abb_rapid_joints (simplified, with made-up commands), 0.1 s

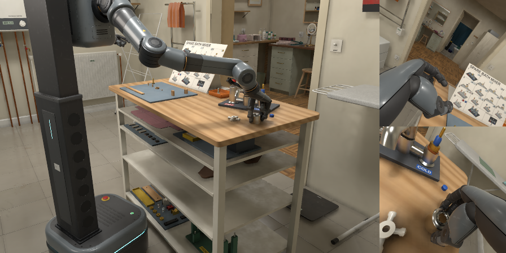R joints -15 52 22 69 68 -47 -23, 353 -733 872, -2 1 -100, 95 -32 -2, 39, tips 16 12 124, 26 71 125, 6 65 124, -14 43 56. L joints 1 72 -3 96 131 -36 11, 587 357 1109, 19 -91 -38, -98 -21 0, 19, tips 17 -22 124, 26 -71 125, 6 -44 75, -13 -40 67. Torso joints 780. Base. Camera -808 -1313 1288, 73 60 -34, 63 -78 -1
T_ROB_R: MoveAbsJ [-15.4,52.2,21.9,68.7,68.5,-46.5,-22.9], v10, fine, tool0;
T_ROB_R: g_MoveTo 38.9;
T_ROB_R: Set_thumb [16.1,12.3,123.7];
T_ROB_R: Set_index [25.7,70.5,124.8];
T_ROB_R: Set_middle [5.6,64.8,123.6];
T_ROB_R: Set_ring [-13.5,42.5,56.1];
T_ROB_L: MoveAbsJ [0.6,71.7,-2.7,95.7,131.4,-36.4,11.1], v10, fine, tool0;
T_ROB_L: g_MoveTo 19.2;
T_ROB_L: Set_thumb [16.5,-21.6,123.7];
T_ROB_L: Set_index [25.7,-71.1,125.0];
T_ROB_L: Set_middle [5.6,-43.5,74.9];
T_ROB_L: Set_ring [-13.1,-40.3,66.7];
Set_torso [779.7];
Set_base [0.0,0.0,0.0];

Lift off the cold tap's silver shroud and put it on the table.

T_ROB_R: MoveAbsJ [-17.1,52.9,23.1,71.7,68.1,-47.8,-20.8], v150, fine, tool0;
T_ROB_R: g_MoveTo 51.9;
T_ROB_R: Set_thumb [16.6,6.3,123.7];
T_ROB_R: Set_index [26.7,80.0,124.8];
T_ROB_R: Set_middle [5.6,76.8,124.0];
T_ROB_R: Set_ring [-13.5,41.5,59.6];
T_ROB_L: MoveAbsJ [0.5,71.6,-2.6,95.7,131.4,-36.4,11.1], v10, fine, tool0;
T_ROB_L: Set_thumb [16.7,-20.8,123.5];
T_ROB_L: Set_index [26.0,-71.6,124.8];
T_ROB_L: Set_middle [5.6,-43.5,75.0];
T_ROB_L: Set_ring [-13.2,-39.8,66.3];
